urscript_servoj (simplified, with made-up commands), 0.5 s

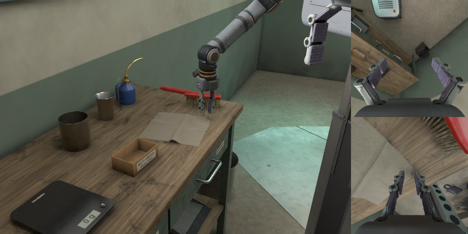R joints -40 59 104 51 -58 -84, 255 -430 45, -1 0 -100, -99 -14 1, 26. L joints -4 132 120 127 -67 24, 402 337 456, 0 0 -100, 0 100 0, 106. Torso joints 873. Camera 742 658 599, -28 -85 -44, -95 31 0
right: servoj([-0.7040, 1.0357, 1.8199, 0.8843, -1.0149, -1.4624])
right: rq_move(192)
left: servoj([-0.0619, 2.3056, 2.0920, 2.2103, -1.1744, 0.4104])
left: rq_move(0)
set_torso([0.873])

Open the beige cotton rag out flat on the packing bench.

right: servoj([-0.7444, 1.1121, 1.8511, 0.9217, -0.9792, -1.4115])
